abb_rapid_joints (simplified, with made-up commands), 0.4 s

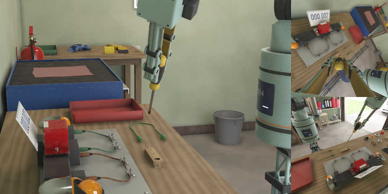R joints -46 50 78 -23 80 -87, 672 470 272, -2 -56 -83, -62 -64 45, 32. Torso joints 265. Camera 909 1420 434, -21 -95 -23, -98 22 0
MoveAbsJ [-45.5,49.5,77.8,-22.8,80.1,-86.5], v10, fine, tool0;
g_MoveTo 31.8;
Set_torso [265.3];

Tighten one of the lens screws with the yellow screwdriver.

MoveAbsJ [-34.3,48.5,74.1,-12.5,70.0,-112.1], v300, fine, tool0;
g_MoveTo 0.0;
